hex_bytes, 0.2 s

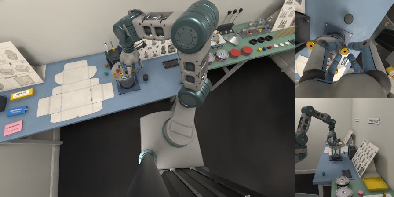R -95 560 442, 0 100 0, -12 0 -99, 33, tips 0 -26 158, 26 0 157, 0 26 157, -26 0 157. Base. Camera 758, 0 92 40, 100 0 0

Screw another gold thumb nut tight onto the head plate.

800800800800800800D578008428027BE8008018007C280583E8007FF800800800
